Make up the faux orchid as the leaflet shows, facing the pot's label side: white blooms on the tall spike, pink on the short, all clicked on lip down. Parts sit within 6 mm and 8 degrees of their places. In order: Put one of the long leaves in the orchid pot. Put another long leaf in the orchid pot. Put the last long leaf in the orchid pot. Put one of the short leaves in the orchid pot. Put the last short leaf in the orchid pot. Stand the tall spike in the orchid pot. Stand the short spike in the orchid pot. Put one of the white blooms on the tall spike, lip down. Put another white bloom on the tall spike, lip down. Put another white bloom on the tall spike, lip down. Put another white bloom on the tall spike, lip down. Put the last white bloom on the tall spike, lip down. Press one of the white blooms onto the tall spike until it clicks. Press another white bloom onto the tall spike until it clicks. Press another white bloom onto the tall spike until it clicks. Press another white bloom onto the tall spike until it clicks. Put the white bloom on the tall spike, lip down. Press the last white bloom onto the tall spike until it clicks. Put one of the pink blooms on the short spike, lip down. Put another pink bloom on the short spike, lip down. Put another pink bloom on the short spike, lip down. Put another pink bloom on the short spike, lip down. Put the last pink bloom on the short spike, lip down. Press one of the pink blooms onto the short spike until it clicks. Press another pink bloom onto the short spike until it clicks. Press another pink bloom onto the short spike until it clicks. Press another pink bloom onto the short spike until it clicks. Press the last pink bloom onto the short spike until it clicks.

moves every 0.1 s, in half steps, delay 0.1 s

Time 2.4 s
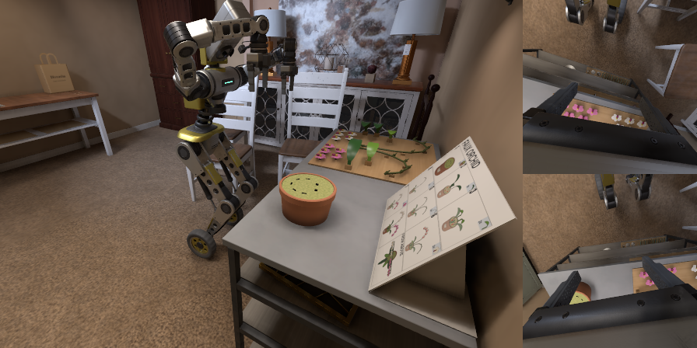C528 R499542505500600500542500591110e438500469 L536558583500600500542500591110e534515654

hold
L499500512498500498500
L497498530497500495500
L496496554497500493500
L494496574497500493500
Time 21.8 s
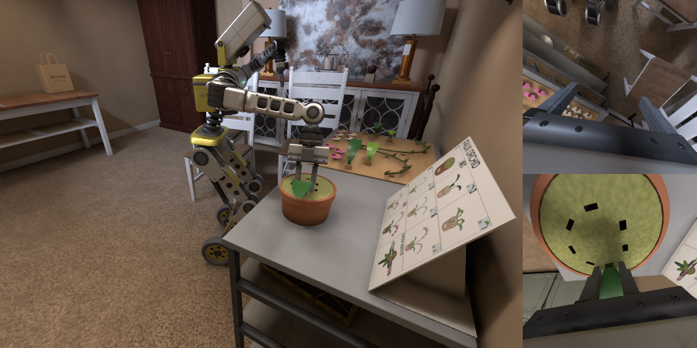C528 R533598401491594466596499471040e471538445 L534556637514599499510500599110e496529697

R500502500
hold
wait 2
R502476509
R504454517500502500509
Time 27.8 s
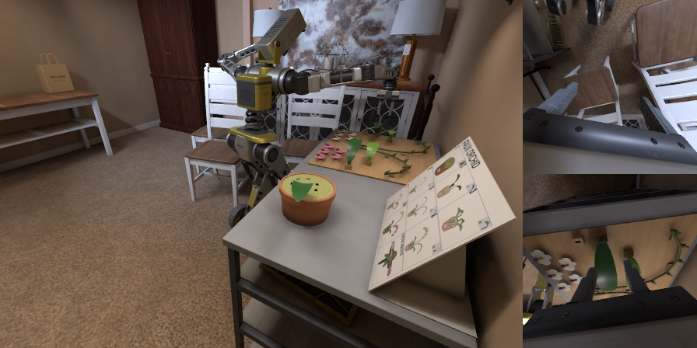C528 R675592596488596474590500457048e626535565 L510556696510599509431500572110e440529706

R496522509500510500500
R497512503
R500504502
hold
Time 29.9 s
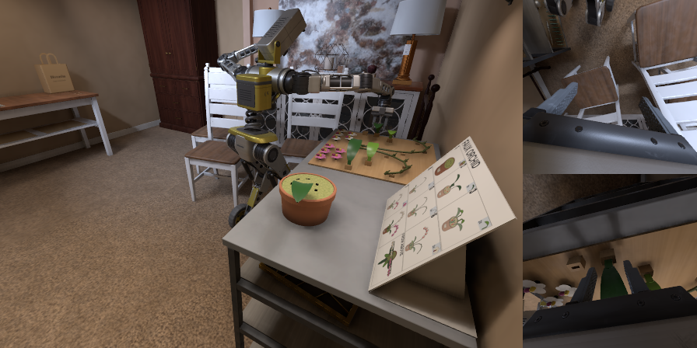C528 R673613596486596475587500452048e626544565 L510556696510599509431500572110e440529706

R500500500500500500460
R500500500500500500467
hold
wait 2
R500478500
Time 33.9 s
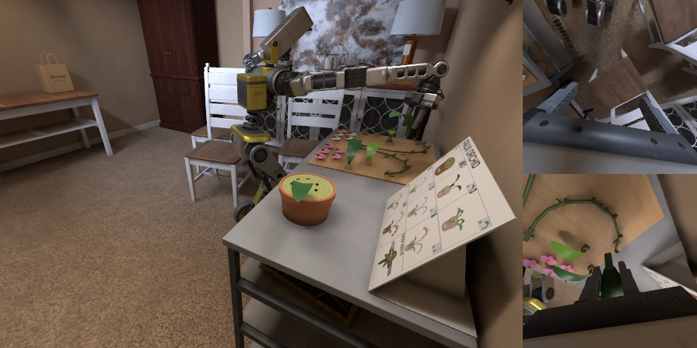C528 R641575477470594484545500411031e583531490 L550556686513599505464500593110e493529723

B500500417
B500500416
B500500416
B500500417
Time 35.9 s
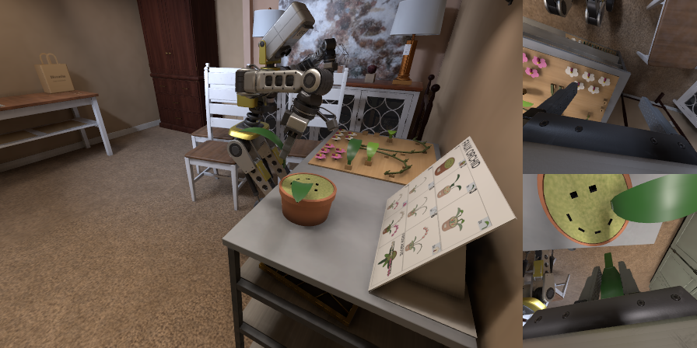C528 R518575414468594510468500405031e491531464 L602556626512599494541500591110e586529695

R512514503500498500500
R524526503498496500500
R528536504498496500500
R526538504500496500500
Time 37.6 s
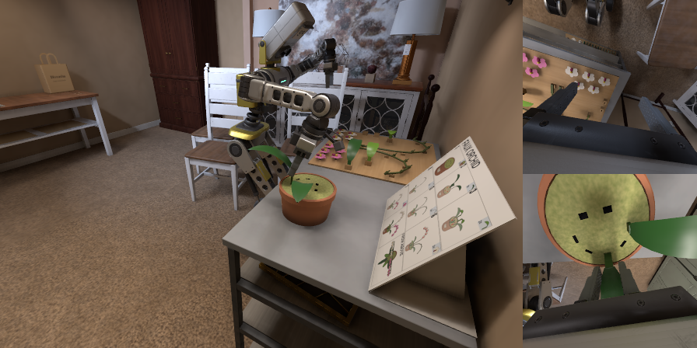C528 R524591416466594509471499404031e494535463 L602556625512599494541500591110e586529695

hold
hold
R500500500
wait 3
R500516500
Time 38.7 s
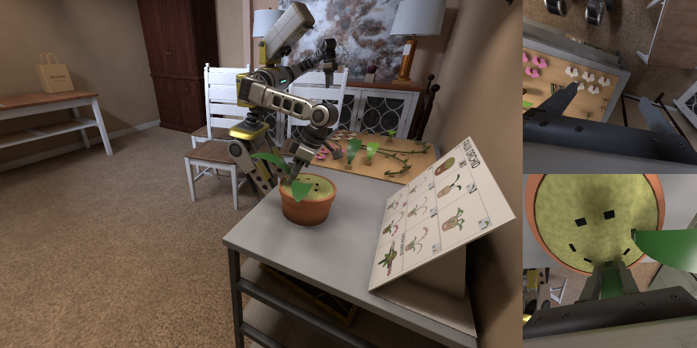C528 R524597416466594509471499404031e494537463 L602556625512599494541500591110e586529695

hold
R500502500
hold
R500502500500500500510
R500502500500500500509
hold
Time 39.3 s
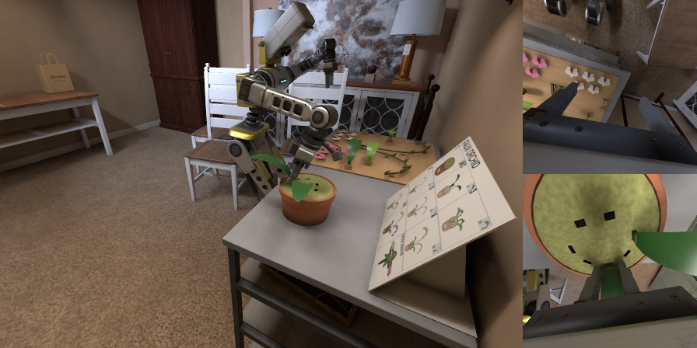C528 R524598416467594509471499404041e494538463 L602556625512599494541500591110e586529695

hold
hold
hold
R507478497
R517456498500502500508
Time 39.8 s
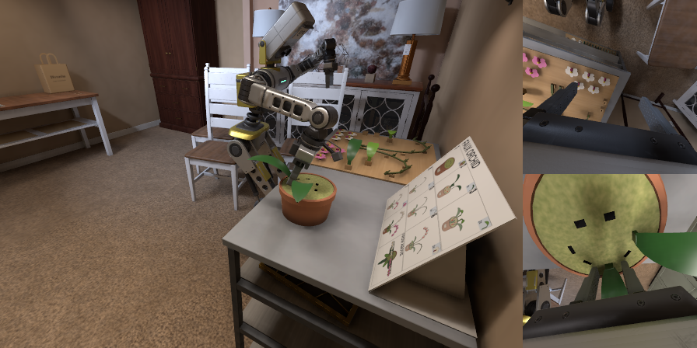C528 R525595416467594509471499404040e494537463 L602556625512599494541500591110e586529695

R530442503498510500500
R538442513497520497500
R545458529497530497500
R550478544497536497500
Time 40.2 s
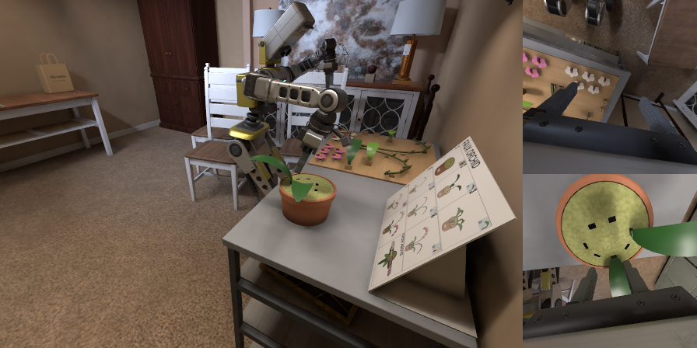C528 R532585418470595511458498409048e499533464 L602556625512599494541500591110e586529695

R552496553497538497500
R553506557499538496500
R552512561500538498500e506494501
R554512561500538498500e506498501
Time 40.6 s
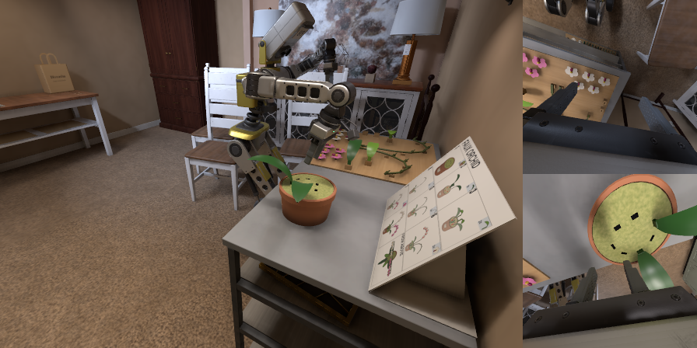C528 R544586430475595518435497424048e500533464 L602556625512599494541500591110e586529695

R554512559498538498500e506498501
R552514559500538498500e510502500
R552510559500538498500
R553508557500538500500
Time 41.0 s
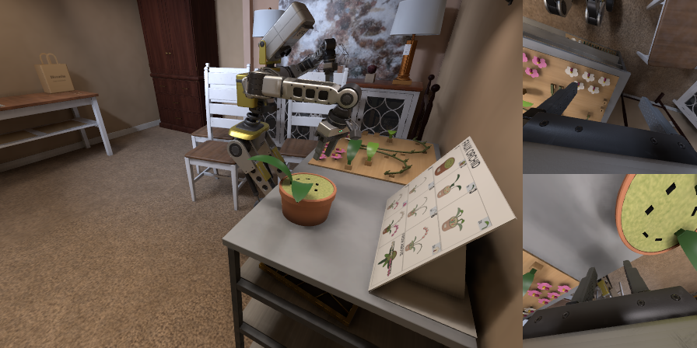C528 R555588443482596523416498445048e502533464 L602556625512599494541500591110e586529695

R553508557498540500500
R553506557498540500500
R553502555498538498500
R553500555498538498500
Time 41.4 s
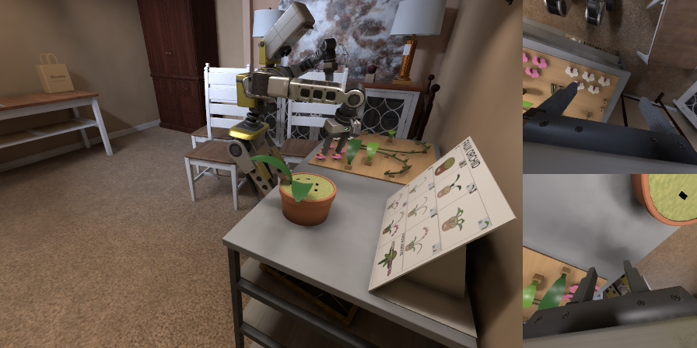C528 R567589455489596526404497471048e505533465 L602556625512599494541500591110e586529695

R553500555500538498500
R553498555500538500500
R553496557498538500500
R553496557498538498500
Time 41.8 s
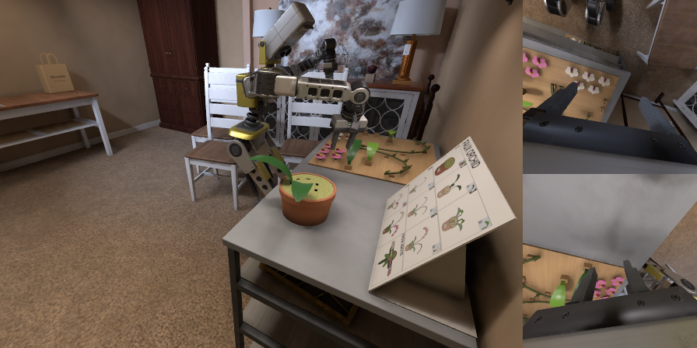C528 R578589467497596527400498499048e509532466 L602556625512599494541500591110e586529695

R553498557499538496500e523486507
R551500557498538498500
R549504556500538498500
R546512551503538497500
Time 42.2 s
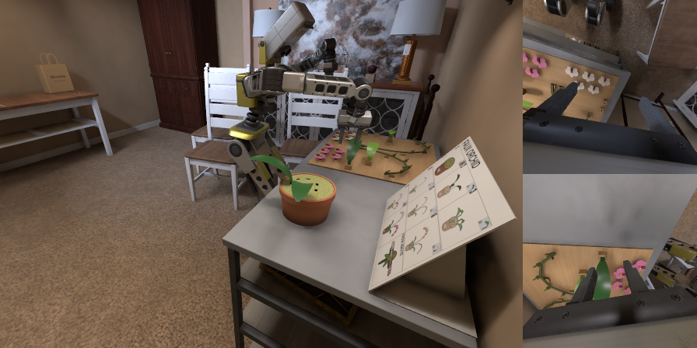C528 R590589479507597525404500527048e514530468 L602556626512599494541500591110e586529695

R537522543503534497500
R527526533502528498500
R518528520502520498500
R510524510502514498500
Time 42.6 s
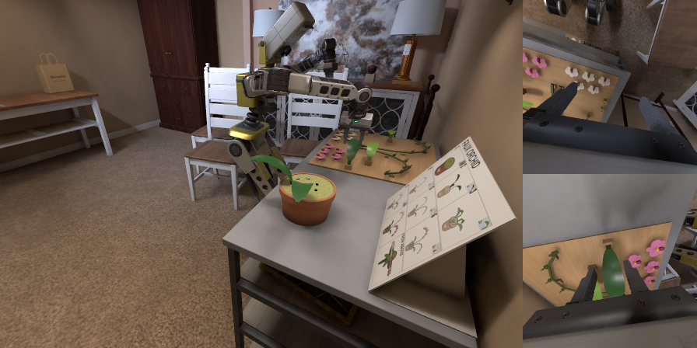C528 R596594486513596525411500546048e517531468 L602556626512599494541500591110e586529695

R503514505
hold
hold
hold
R500524500
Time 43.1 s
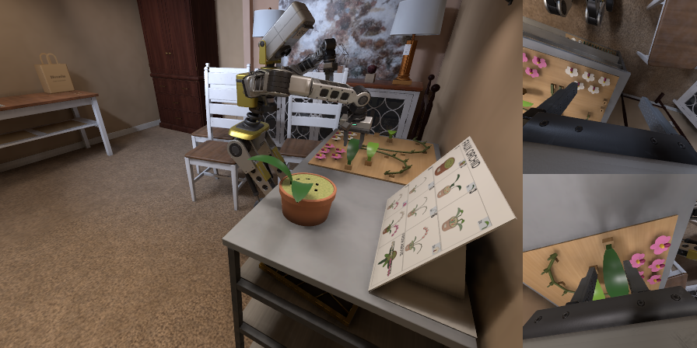C528 R596596487514596525413500549048e517532468 L602556625512599494541500591110e586529695

R500548502
R499566504
R501566506
R503554507
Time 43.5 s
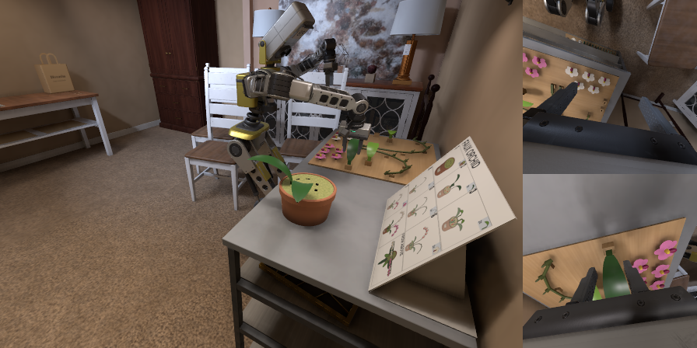C528 R596606487514596525413500549048e519537468 L602556625512599494541500591110e586529695

R505536507
R503518505
hold
hold
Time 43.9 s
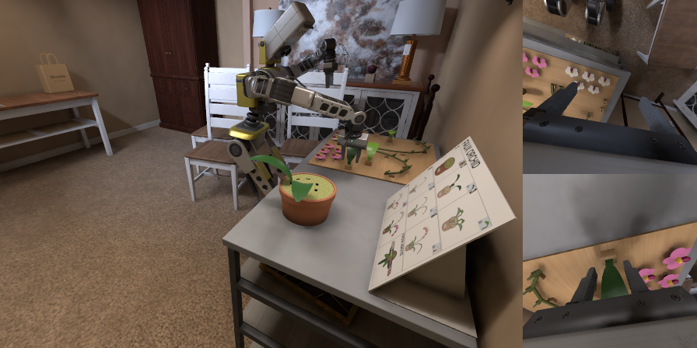C528 R597613489514596525413500549048e521539469 L602556625512599494541500591110e586529695

R500500500500500500460
R500500500500500500460
R500500500500500500460
R500500500500500500490
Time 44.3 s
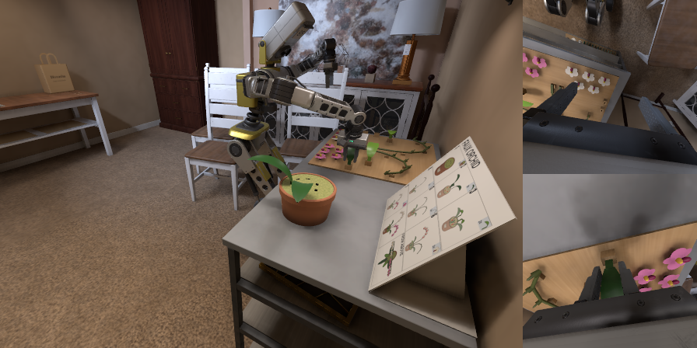C528 R597613489514596525413500549030e521539469 L602556625512599494541500591110e586529695

R500500500500500500490
R500500500500500500490
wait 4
R500478500
R500456500
R493434494502498500500
R484426482502496500500e475470494
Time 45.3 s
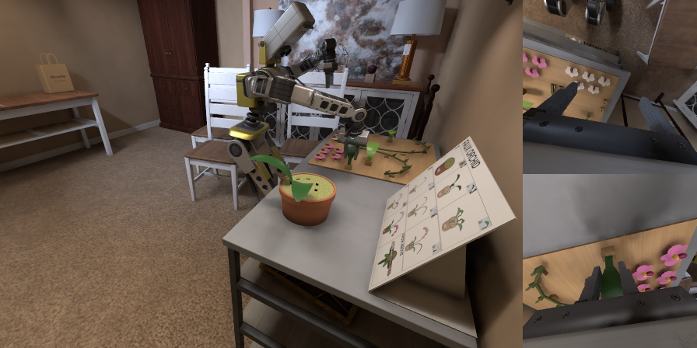C528 R597607489514596525413500549030e519536468 L602556625512599494541500591110e586529695

R465434457502494500500e459476489
R447452437502492500500e442486485
R437466424502492500500
R436476422502492500500
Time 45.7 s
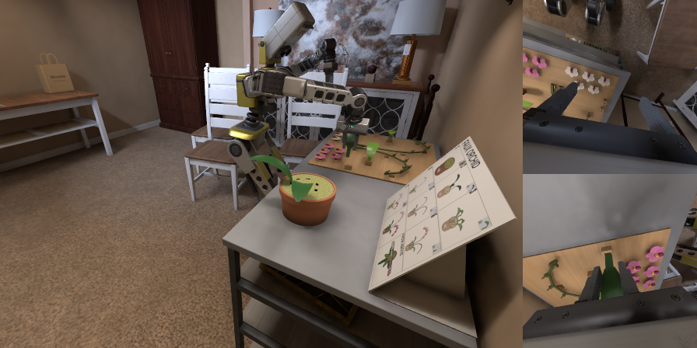C528 R588594478513595527410500545030e508532465 L602556625512599494541500591110e586529695

R434480422502494500500
R432482419502494500500
R432480419502494500500
R434480422500494500500
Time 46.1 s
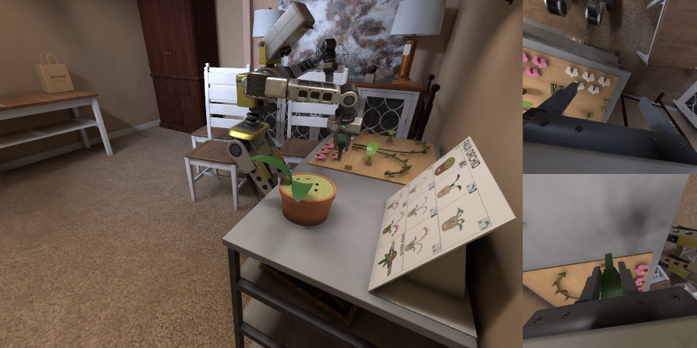C528 R572589459512595530408499540030e496534464 L602556625512599494541500591110e586529695

R433476424500494500500
R433474424500494500500
R433474424500494500500
R433474424502494500500
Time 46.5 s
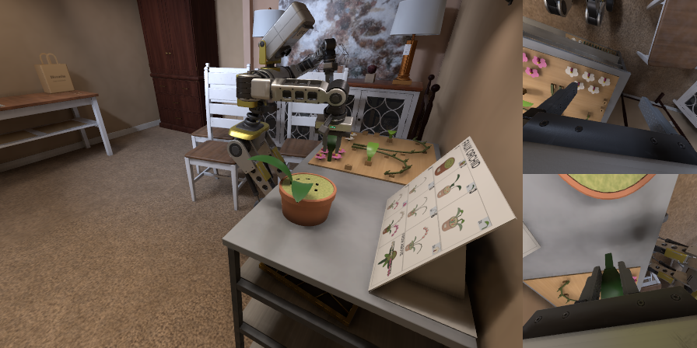C528 R559584445511595530407500536030e489535464 L602556625512599494541500591110e586529695

R433474425502494500500
R435480426500494500500e502488502
R443496436500494500500
R454514449500496500500
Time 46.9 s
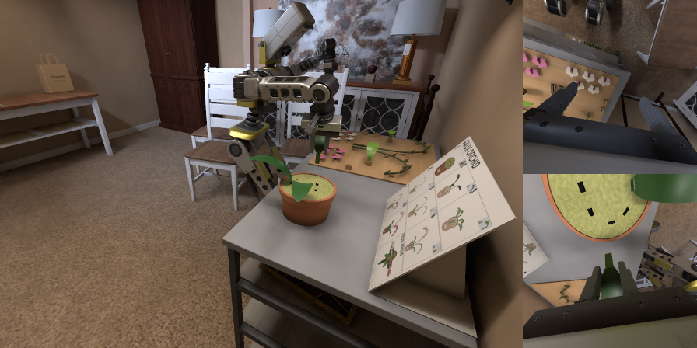C528 R545580429511594532405500532030e490534464 L602556625512599494541500591110e586529695

R472528469500496500500
R489528485
R498516498
R500506500
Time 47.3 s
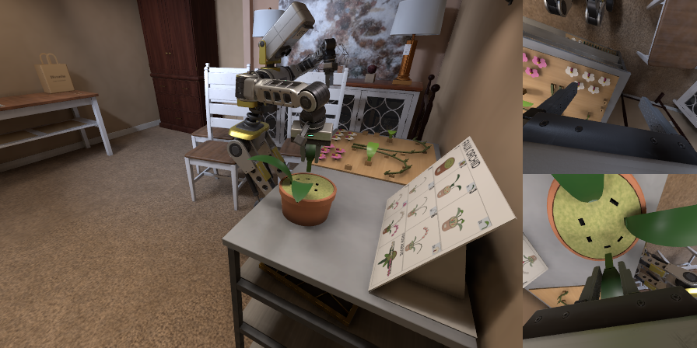C528 R539585424510594533404500529030e491535464 L602556625512599494541500591110e586529695

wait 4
R502500500
hold
hold
hold
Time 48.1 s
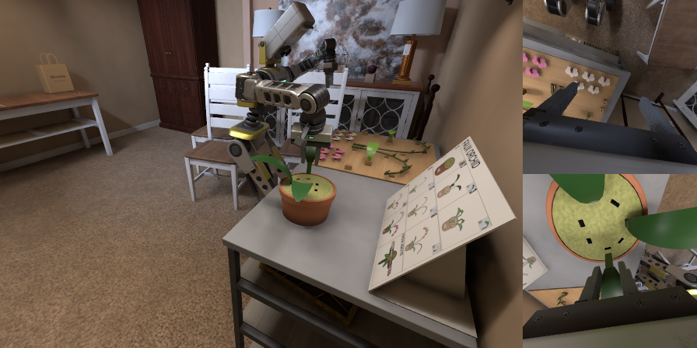C528 R540585424510594532404500530030e491535464 L602556625512599494541500591110e586529695

R500512500
R500524500502500498500
R500528500
R500522500
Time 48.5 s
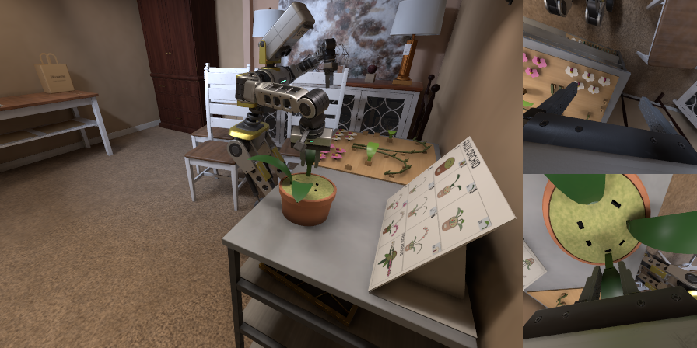C528 R540589424511594533404500530030e491537463 L602556625512599494541500591110e586529695

R500516500
R500512500
R500506500
R500502500
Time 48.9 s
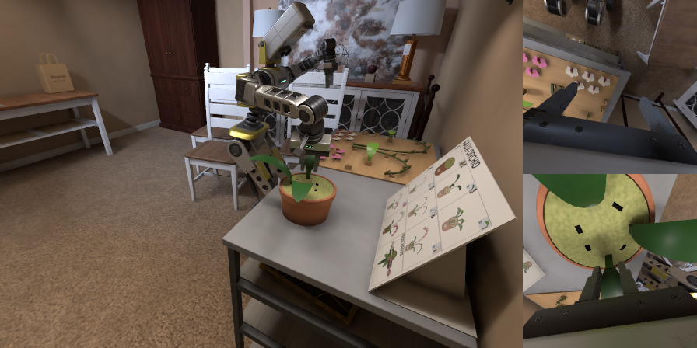C528 R540592424511594533404500530030e491538463 L602556625512599494541500591110e586529695

hold
hold
R500516500
R500530500
R500530500
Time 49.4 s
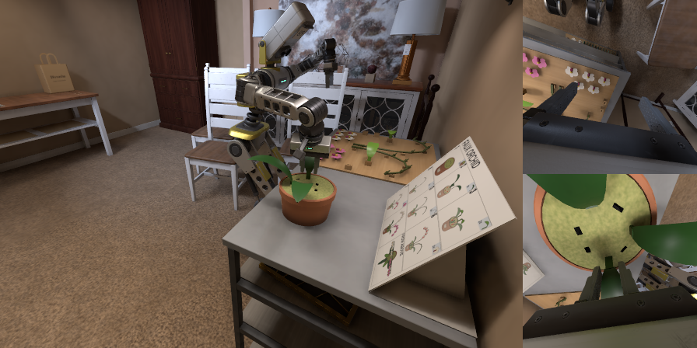C528 R540595424511594533404500530030e491539463 L602556625512599494541500591110e586529695

R500520500
R500510500
R500504500
hold
hold
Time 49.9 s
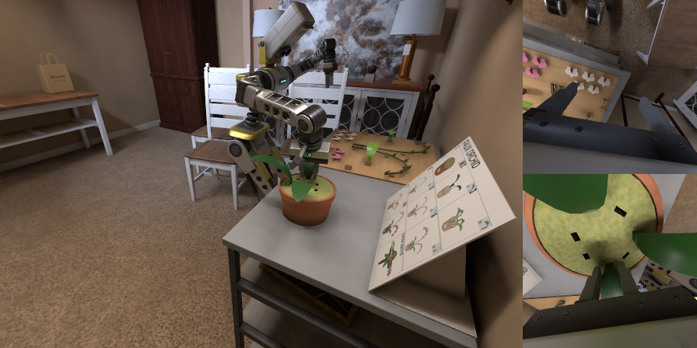C528 R540597424511594533404501530030e491539463 L602556626512599494541500591110e586529695

R500502500500500500510
R500502500500500500509
hold
hold
R500500500
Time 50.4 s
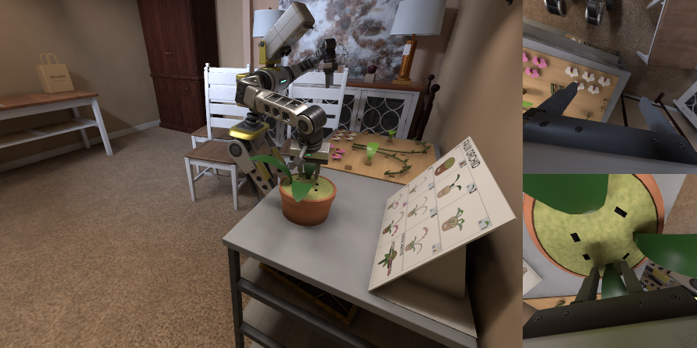C528 R540598424511594533404501530039e491539463 L602556625512599494541500591110e586529695

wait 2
R497478493
R497452485500500500525
R504428484498502502500
R514416491500504502500
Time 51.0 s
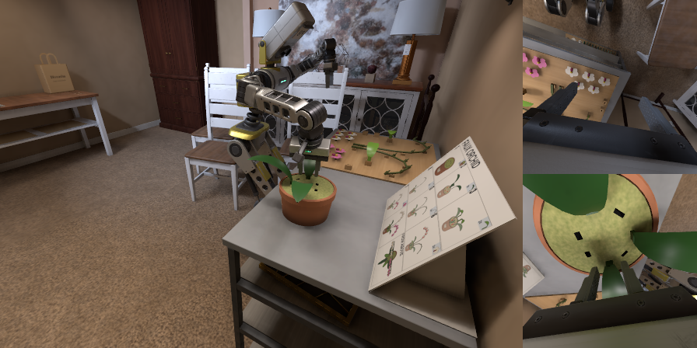C528 R539591422511594533405501530057e493537463 L602556625512599494541500591110e586529695

R540418515500504502500
R563432539500504502500
R577450558500504502500
R581464567
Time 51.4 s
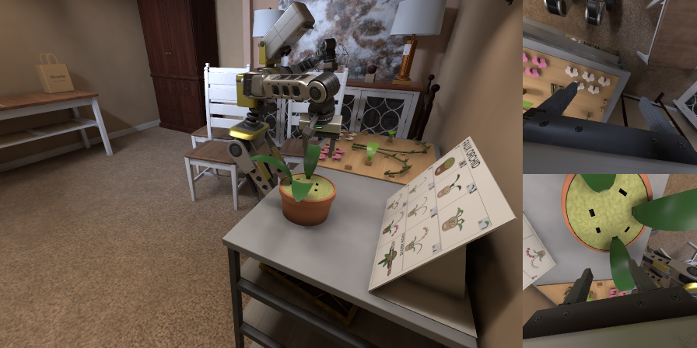C528 R549575426511594532406500533064e498531464 L602556625512599494541500591110e586529695

R580478571500504500500e518478504
R581484576500504500500e523480505
R581492580502504500500
R581498580502504500500
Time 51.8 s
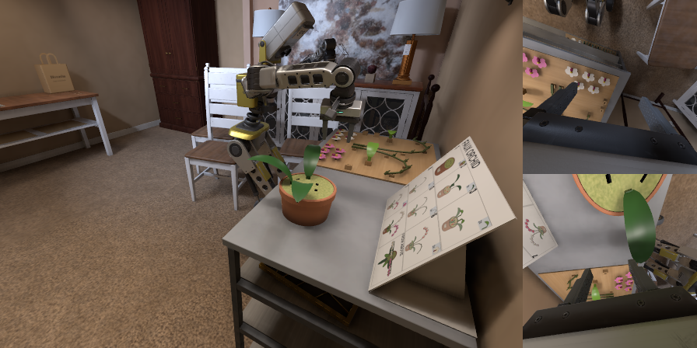C528 R567570442511594531406499535064e503528465 L602556625512599494541500591110e586529695

R579502579500504500500
R578504581500504500500
R576508581500506500500
R576512581
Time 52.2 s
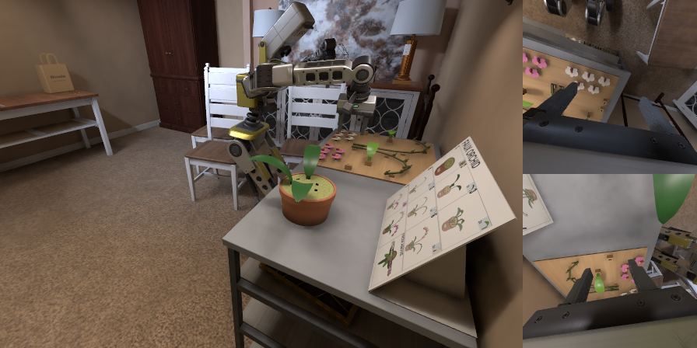C528 R584571459511594531408498538064e512526468 L602556625512599494541500591110e586529695

R576514583500504500500
R576516583500504500500
R574518582498506498500
R572522582498506498500e557496529
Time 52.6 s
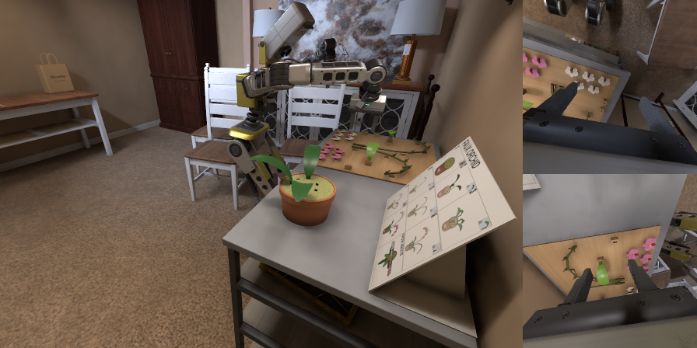C528 R600574476512594530409498541064e524526472 L602556625512599494541500591110e586529695

R572526582500506498500e562498534
R572530580
R570536579500504498500
R567542576498506498500
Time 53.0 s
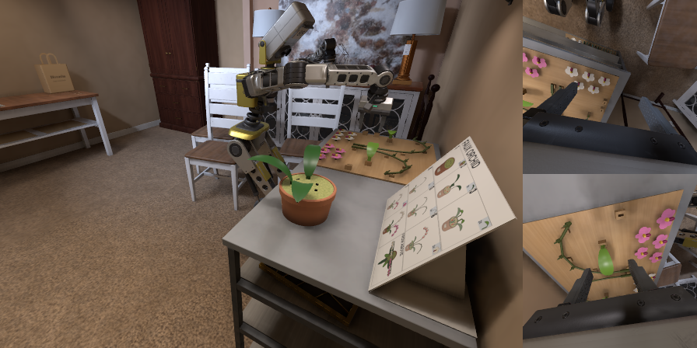C528 R618581496514594530411499545064e538527480 L602556625512599494541500591110e586529695

R555548566498506500500
R542550550498504500500
R526542530500504498500
R515532516
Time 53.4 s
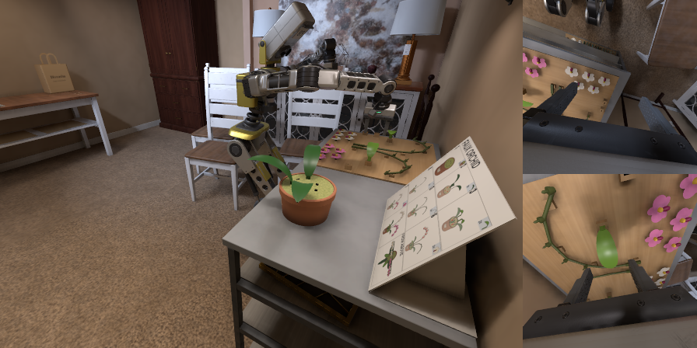C528 R627590507515595528412500548064e547532488 L602556625512599494541500591110e586529695

R505518505
R502506502
hold
hold
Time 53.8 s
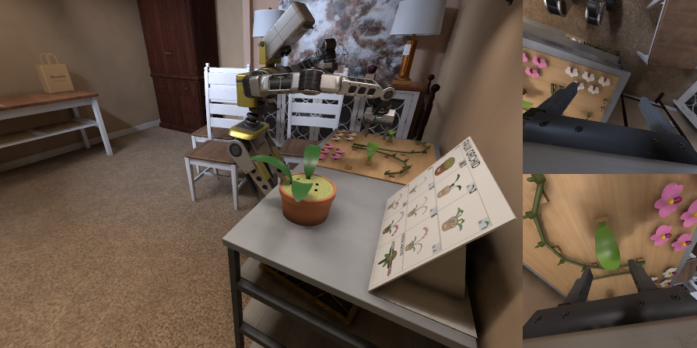C528 R628593508516594529413500549064e547533488 L602556625512599494541500591110e586529695

R500518500
R500536500
R502548502
R505546507
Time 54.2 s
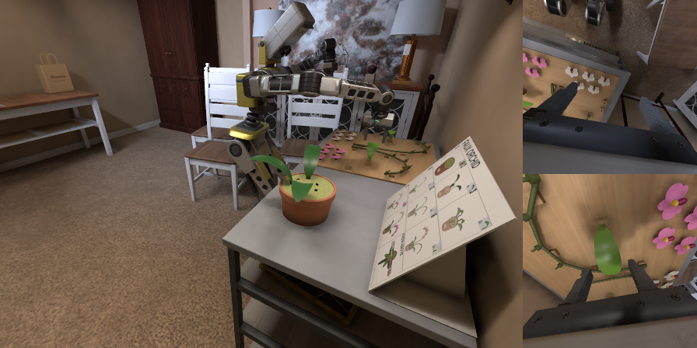C528 R628600508516594529413500549064e548536488 L602556625512599494541500591110e586529695

R504538509
R505524505
R502512502
hold
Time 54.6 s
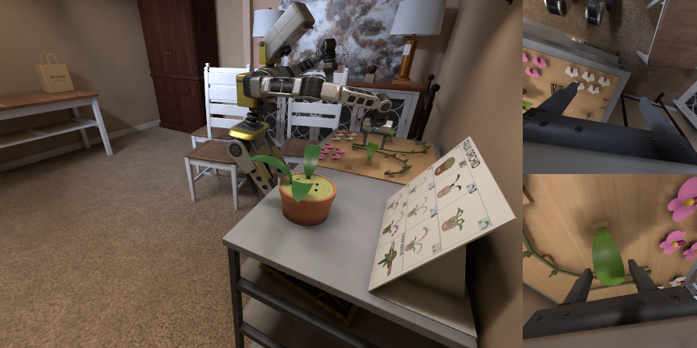C528 R629605509516594529413500549064e549540489 L602556625512599494541500591110e586529695

R500500500
R500500500498500500460
R500500500500500500460
R500500500500500500460
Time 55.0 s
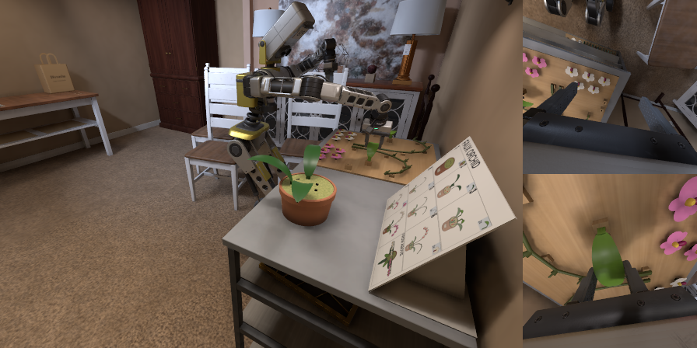C528 R629606509516595528413500549046e549539489 L602556625512599494541500591110e586529695

R500500500500500500490
R500500500500500500490
R500500500500500500490
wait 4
R502478500
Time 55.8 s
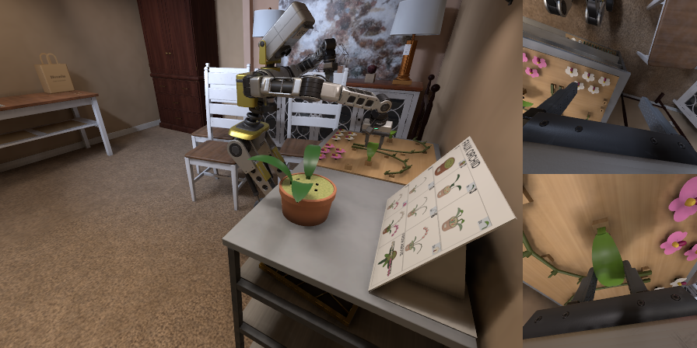C528 R629606509516595528413500549046e549539489 L602556625512599494541500591110e586529695

R500456500
R490438490498496500500
R476434472496490501500
R459442446494486499500
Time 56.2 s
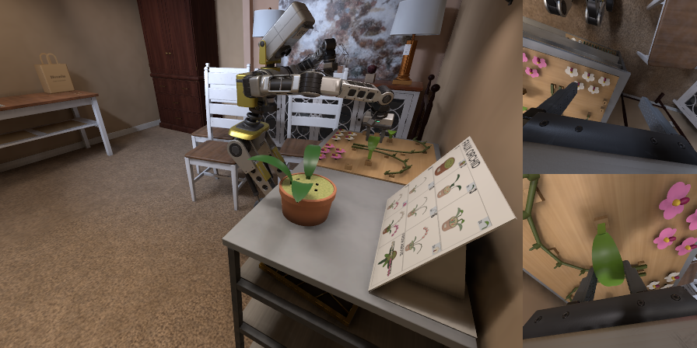C528 R627594507515595527411501546046e547533487 L602556625512599494541500591110e586529695

R444456428492484498500
R434468418490484498500
R432474417488484499500
R432478417488484499500
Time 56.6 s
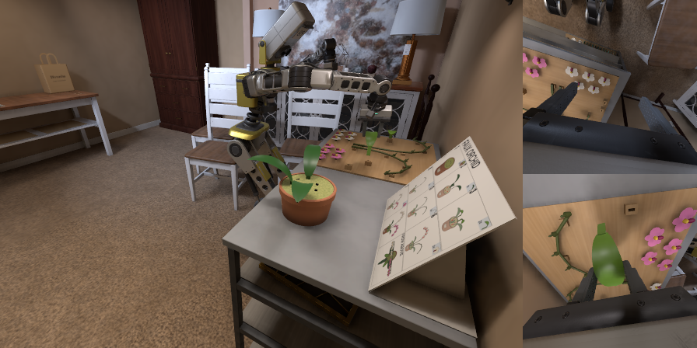C528 R613586490514597522406506535046e534528477 L602556625512599494541500591110e586529695

R432478417490484500500e436482467
R430478419490484500500
R432478421490482500500
R430478421492482500500
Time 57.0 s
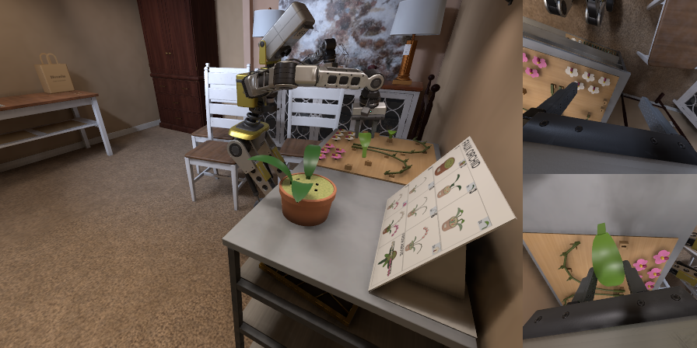C528 R599581473513598516403509522046e520526470 L602556625512599494541500591110e586529695

R427476422492484500500
R427474424494484501500
R426474426493482503500
R424476430495482503500
